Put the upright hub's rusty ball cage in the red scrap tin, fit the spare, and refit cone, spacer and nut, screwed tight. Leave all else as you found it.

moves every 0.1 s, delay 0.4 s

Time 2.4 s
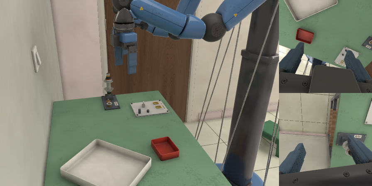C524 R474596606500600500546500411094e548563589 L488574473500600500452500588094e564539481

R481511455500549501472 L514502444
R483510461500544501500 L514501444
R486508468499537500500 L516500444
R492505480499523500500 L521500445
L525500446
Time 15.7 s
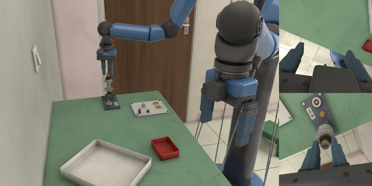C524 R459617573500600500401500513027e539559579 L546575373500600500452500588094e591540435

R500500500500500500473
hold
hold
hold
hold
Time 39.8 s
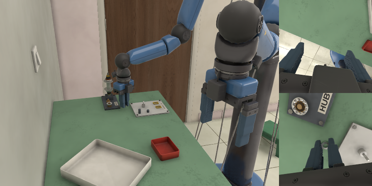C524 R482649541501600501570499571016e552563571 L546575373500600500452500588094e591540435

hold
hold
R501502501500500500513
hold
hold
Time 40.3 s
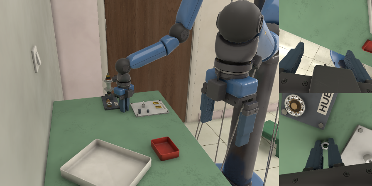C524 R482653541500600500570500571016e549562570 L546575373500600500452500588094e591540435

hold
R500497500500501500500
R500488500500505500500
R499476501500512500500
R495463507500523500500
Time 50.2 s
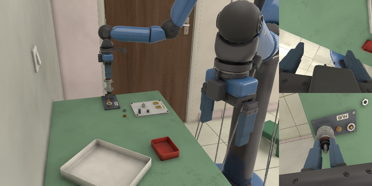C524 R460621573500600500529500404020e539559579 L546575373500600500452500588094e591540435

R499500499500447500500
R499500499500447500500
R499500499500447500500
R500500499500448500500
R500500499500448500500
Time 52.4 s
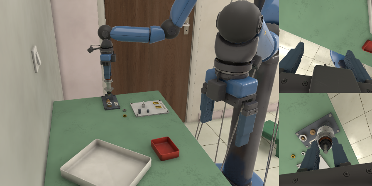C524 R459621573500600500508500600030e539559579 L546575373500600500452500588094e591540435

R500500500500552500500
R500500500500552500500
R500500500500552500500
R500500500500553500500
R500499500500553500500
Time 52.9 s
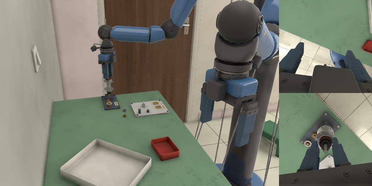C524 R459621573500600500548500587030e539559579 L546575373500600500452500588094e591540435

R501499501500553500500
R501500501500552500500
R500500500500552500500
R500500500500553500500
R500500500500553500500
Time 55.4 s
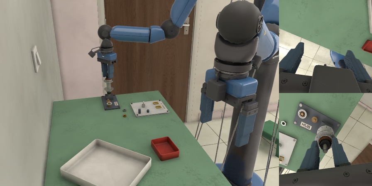C524 R459621573500600500428500569030e539559579 L546575373500600500452500588094e591540435

hold
R501499500500500500470
hold
hold
R500500500
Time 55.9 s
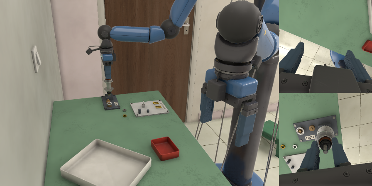C524 R459621573500600500477500597030e539559579 L546575373500600500452500588094e591540435

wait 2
R500500500500488500500
R500500500500467500500
R500500500500452500500
R500500500500448500500
R500500500500448500500
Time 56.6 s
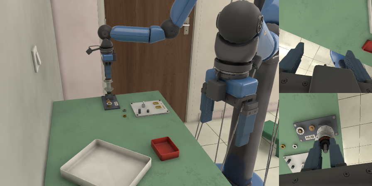C524 R460621573500600500477500597020e539559579 L546575373500600500452500588094e591540435

R500500500500448500500
R500500500500447500500
R500500500500447500500
R500500500500447500500
R499500500500447499500
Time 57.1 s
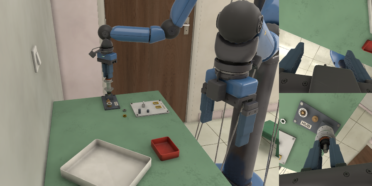C524 R460621573500600500413500550020e539559579 L546575373500600500452500588094e591540435

R499500500500448499500
R499500500500448499500
R499500500500447499500
R499500500500447499500
R499500500500447499500
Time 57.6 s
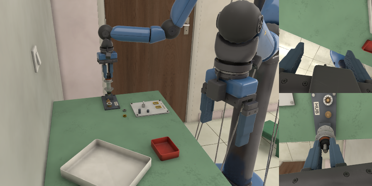C524 R460621573500600500411500454020e539559579 L546575373500600500452500588094e591540435

R499500500500448499500
R499500500501448499500
R499500500501447500500
R499500500501447500500
R499500500501448500500
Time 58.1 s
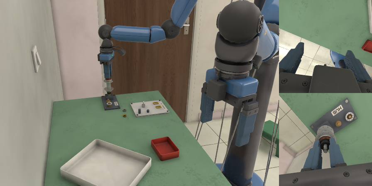C524 R460621573500600500480500402020e540559579 L546575373500600500452500588094e591540435

R499500500501448500500
R499500500501447500500
R499500500500447500500
R499500500500447500500
R499500500500448500500
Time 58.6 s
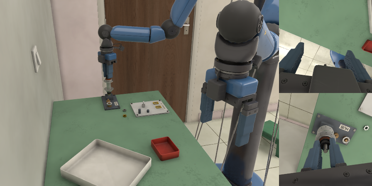C524 R460620573500600500578500437020e539559579 L546575373500600500452500588094e591540435

R499500499500448500500
R500500499500447500500
R500500500500447500500
R500500500500448500500
R500500500500447500500
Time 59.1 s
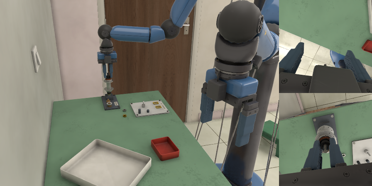C524 R460620573500600500598500522020e539559579 L546575373500600500452500588094e591540435

R500500500500459500500
R500500500500480500500
hold
hold
R500500500500500500510
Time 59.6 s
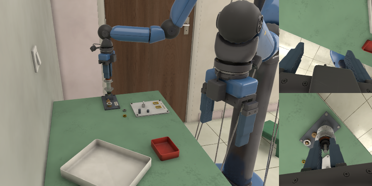C524 R460620573500600500525500597020e539559579 L546575373500600500452500588094e591540435

hold
hold
hold
hold
hold
R500500500500504500500
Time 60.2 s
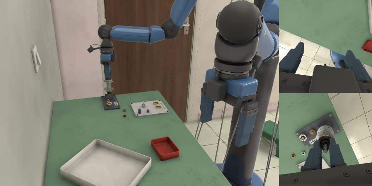C524 R460620573500600500508500600022e539559579 L546575373500600500452500588094e591540435

R500500500500523500500
R500499500500542500500
R500499500500550500500
R500500500500552500500
R501500500500553500500
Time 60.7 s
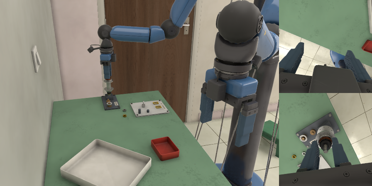C524 R459621573500600500515500599030e539559579 L546575373500600500452500588094e591540435

R501500500500553500500
R500500500500553500500
R500500500500552500500
R500499501500552500500
R500499501500553500500
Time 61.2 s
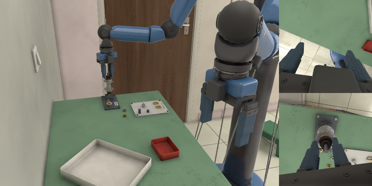C524 R459620573500600500584500554030e539559579 L546575373500600500452500588094e591540435

R500500500501553500500
R500500500501552500500
R500500500500553500500
R501499500500553500500
R501499500500552500500
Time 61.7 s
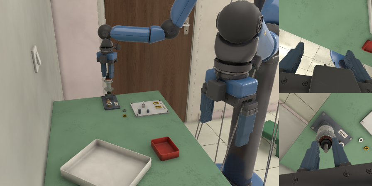C524 R459620573500600500586500450030e539559579 L546575373500600500452500588094e591540435

R500500500500552500500
R500500500500552501500
R500500500500553501500
R501500500500553500500
R500499500500552500500
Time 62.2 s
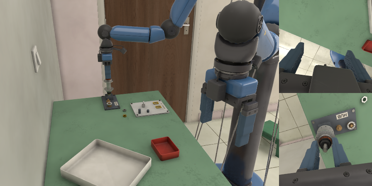C524 R459620573500600500505500400030e539559579 L546575373500600500452500588094e591540435

R500499500500553500500
R500500500500553500500
R500500501500552500500
R500500501500552501500
R501500500500553501500
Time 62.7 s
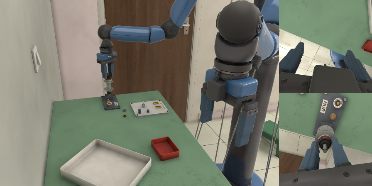C524 R459620573500600501425500433030e539559579 L546575373500600500452500588094e591540435

R501500500500553500500
R500499500500552500500
R500499500500552500500
R500500500500553500500
R500500500500549500500
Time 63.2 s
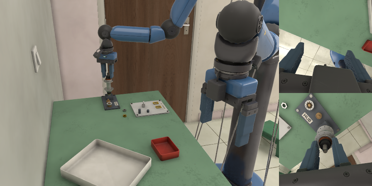C524 R460621573500600500407500536030e539559579 L546575373500600500452500588094e591540435

R500500500500530500500
R500500500500511500500
hold
R500499500500500500469
hold
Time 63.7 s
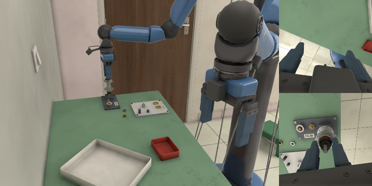C524 R459621573500600500473500596030e539559579 L546575373500600500452500588094e591540435

hold
hold
R501500500
hold
R501500500500496500500
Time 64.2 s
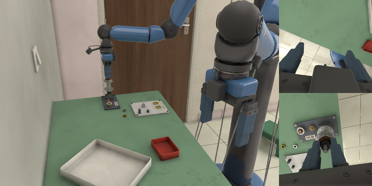C524 R459620573500600500477500597021e539559579 L546575373500600500452500588094e591540435

R501500500500478500500
R501500500500458500500
R501500500500449500500
R501500501500448500500
R500500501500448500500
R500500501500447500500
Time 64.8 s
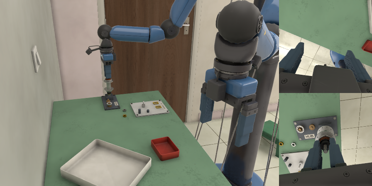C524 R459620573500600500470500596020e539559579 L546575373500600500452500588094e591540435

R500500501500447500500
R500500501500448500500
R500500501500448500500
R499500501500447500500
R499500501500447500500
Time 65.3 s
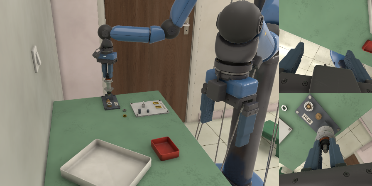C524 R460620573500600500402500521020e539559579 L546575373500600500452500588094e591540435

R499500501500447500500
R499500501500448499500
R498500501500448499500
R498500501500448500500
R498500500500447500500
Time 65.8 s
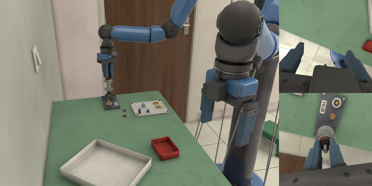C524 R460620573500600500422500437020e540559579 L546575373500600500452500588094e591540435

R498500500500447500500
R498500500500447500500
R498500500500448500500
R498500499500448500500
R499500499500447500500
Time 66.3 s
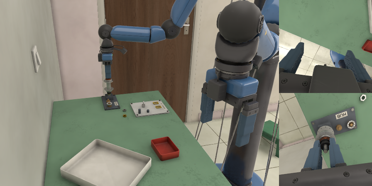C524 R460620573500600500510500400020e540559579 L546575373500600500452500588094e591540435

R499500499500447500500
R499500499500447500500
R499500499500447500500
R499499499500447500500
R500499499500448500500
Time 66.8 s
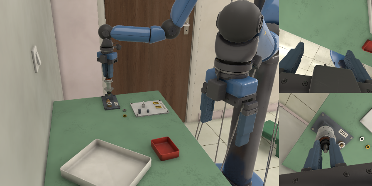C524 R460620574500600500593500463020e539559579 L546575373500600500452500588094e591540435

R500498499500448500500
R500498499500447500500
R500497499500447500500
R501497499500451500500
R501497499500469500500
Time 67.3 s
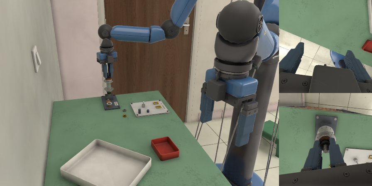C524 R459620574500600500582500558020e539559579 L546575373500600500452500588094e591540435

hold
hold
hold
R501497500500500500510
hold
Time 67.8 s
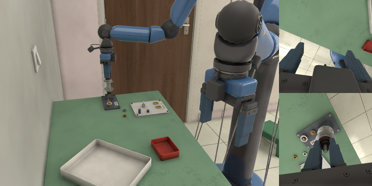C524 R459620573500600500509500600020e539559579 L546575373500600500452500588094e591540435

hold
hold
hold
hold
R500501500500512500500
R500501500500534500500
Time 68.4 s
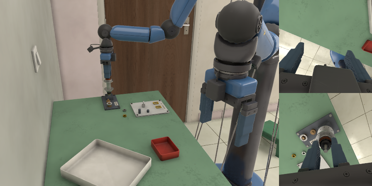C524 R459620573500600500508500600030e539559579 L546575373500600500452500588094e591540435

R500500500500548500500
R500499500500552500500
R500499500500553500500
R501500500500553500500
R500500500500554500500
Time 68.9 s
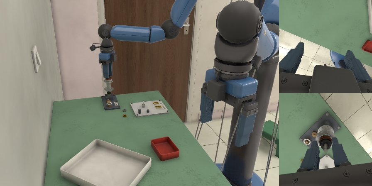C524 R459620573500600500540500592030e540559579 L546575373500600500452500588094e591540435

R500500500500554500500
R500500501500553500500
R500501501500553500500
R500500500500553500500
R500499500500554500500
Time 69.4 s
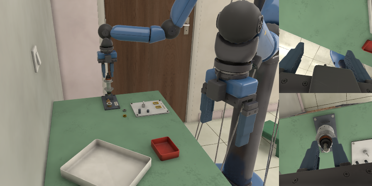C524 R459620573500600500599500515030e539559579 L546575373500600500452500588094e591540435

R501500500500554500500
R501500500500553500500
R500500500500553500500
R500500500500553500500
R500500500500553500500
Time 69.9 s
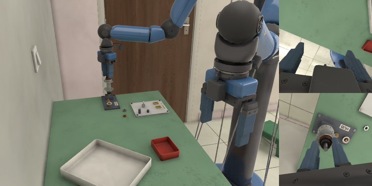C524 R459620573500600500565500424030e539559579 L546575373500600500452500588094e591540435

R500500500500553500500
R500500500500553501500
R501500500500553501500
R501500500500553500500
R500500500500553500500
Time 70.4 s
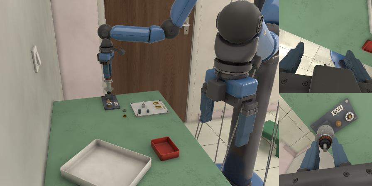C524 R459620573500600500471501404030e539559579 L546575373500600500452500588094e591540435

R500500501500554500500
R500500501500553500500
R500499500500553500500
R500500500500554501500
R500500500500554501500
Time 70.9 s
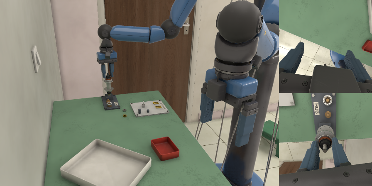C524 R459620573500600501404500473030e539559579 L546575373500600500452500588094e591540435

R501500500500553500500
R500499500500541500500
R500500500500520500500
hold
hold
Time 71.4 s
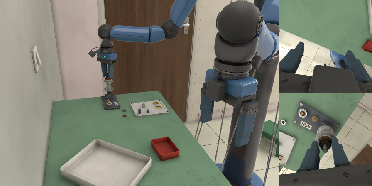C524 R459620573500600500426500567030e539559579 L546575373500600500452500588094e591540435

R500499500500500500470
hold
hold
R501500500
hold
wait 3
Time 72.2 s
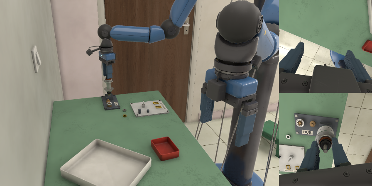C524 R459620573500600500448500585030e539559579 L546575373500600500452500588094e591540435

R500500500500488500500
R500500500500468500500
R500500501500455500500
R500500501500451500500
R500500501500451500500
R500500501500451500500
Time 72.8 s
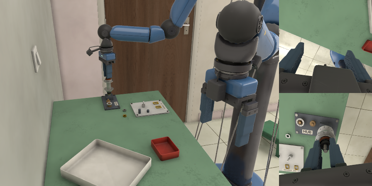C524 R459620573500600500442500581020e539559579 L546575373500600500452500588094e591540435

R500500501500450500500
R500500501500450500500
R499500501500450500500
R499500501500451500500
R499500501500451500500
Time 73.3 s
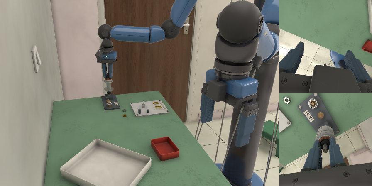C524 R460620573500600500400500505020e539559579 L546575373500600500452500588094e591540435

R499500501500450500500
R499499501500450500500
R499499500500450500500
R499499500500451500500
R498498500500451500500
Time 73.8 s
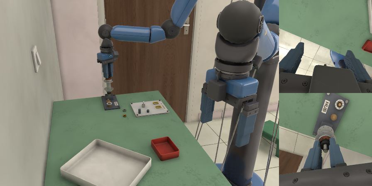C524 R460620573500600500437500422020e539559579 L546575373500600500452500588094e591540435

R498498500500450500500
R498497500500450500500
R499497500500461500500
R499497500500482500500
hold
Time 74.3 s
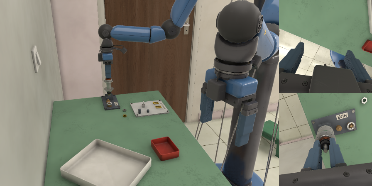C524 R460620573500600500525500403020e540559579 L546575373500600500452500588094e591540435

hold
R499497499500484500500
R499497499500468500500
R499497499500463500500
R499499499500462500500
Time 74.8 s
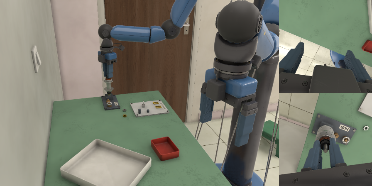C524 R460620574500600500572500430020e540560579 L546575373500600500452500588094e591540435

R500500500500462500500
R500500500500465500500
R500500499500478500500
R500500499500492500500
hold
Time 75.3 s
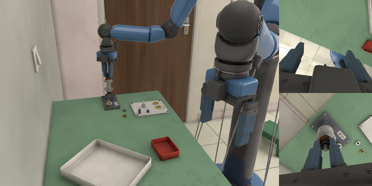C524 R460619573500600500597500476020e539559579 L546575373500600500452500588094e591540435

hold
R500492500
R500483500
R500479499
R501479497
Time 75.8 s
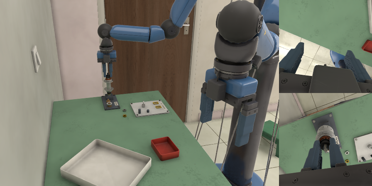C524 R460619573500600500600500510020e539559579 L546575373500600500452500588094e591540435

R505482484
R510488470
R513505461
R514523457
R514535459
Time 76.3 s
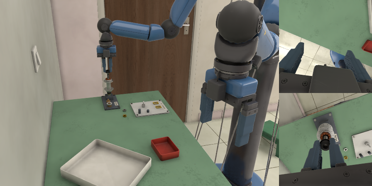C524 R460611573500600501600500510020e539559579 L546575373500600500452500588094e591540435

R513540462
R513542464
R512542465
R510542470
R507541477
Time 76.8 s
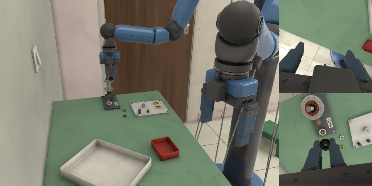C524 R466618553500600501600499509020e543560573 L546575373500600500452500588094e591540435

R504537487
R502531495
R500522499
R500513500
R500506500
